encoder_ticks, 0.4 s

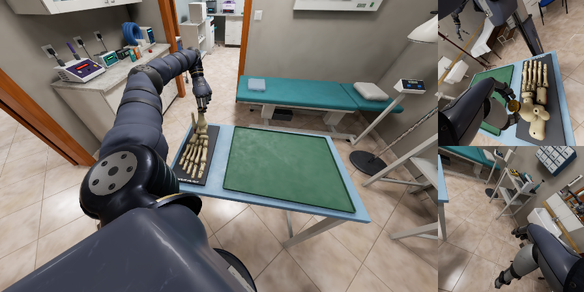R joints 40 124 -42 121 100 -45 23, 384 -493 284, 0 0 -100, 99 -17 0, 96, tips 15 -12 123, 21 106 124, 4 106 125, -13 107 122, -28 104 102. L joints 100 69 -109 42 126 -113 -131, 423 595 189, -1 0 -100, 29 96 0, 30, tips 14 -25 124, 24 -70 125, 6 -69 125, -10 -42 58, -22 -41 52. Torso joints 721. Base. Head 51 48. Camera 102 61 591, 43 52 -74, 77 -63 0
2504,3458,1575,3424,3189,1535,2306,96,15,-12,123,21,106,124,4,106,125,-13,107,122,-28,104,102,3187,2833,813,2520,3484,767,562,30,14,-25,124,24,-70,125,6,-69,125,-10,-42,58,-22,-41,52,721,0,0,2048,2624,2590

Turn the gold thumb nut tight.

2503,3456,1575,3422,3189,1535,2305,96,15,-12,123,21,106,124,4,106,125,-13,107,122,-28,104,102,3208,3053,890,2799,3485,1092,1125,31,14,-25,124,24,-69,125,6,-70,125,-10,-41,63,-22,-40,58,721,0,0,2048,2623,2590
